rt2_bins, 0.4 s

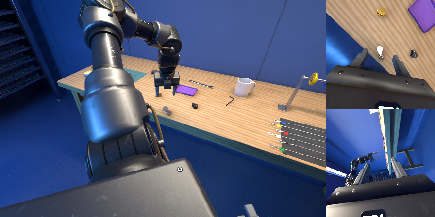R 340 183 50, 22 98 -1, 1 -1 -100, 60. L 297 738 114, 6 28 -96, 98 -19 0, 70. Camera 76 83 542, 24 76 -60, 95 -30 0

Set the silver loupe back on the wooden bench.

1 128 128 128 128 128 128 116 128 128 128 128 128 128 92
